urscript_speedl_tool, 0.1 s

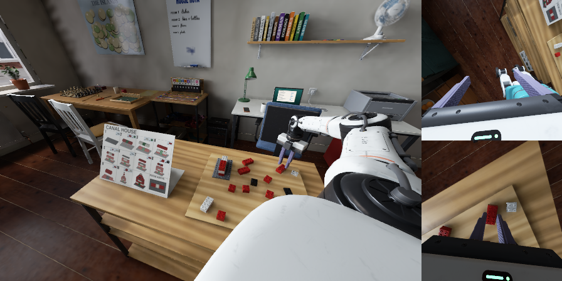R 408 539 587, 0 100 0, 61 0 -79, 29. L -386 105 -96, 0 100 0, 65 0 76, 128. Base. Head -49 33. Camera 599, 0 55 84, 100 0 0

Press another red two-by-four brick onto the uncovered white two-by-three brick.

speedl(in_tool([-0.014, 0.001, 0.051, 0.00, 0.00, 0.00]), a=5) # right
rq_move(198) # right
speedl(in_tool([0.000, 0.000, 0.000, 0.00, 0.00, 0.00]), a=5) # left
rq_move(0) # left
set_base([0.000, 0.000, 0.00])
set_head([0.00, 0.00])
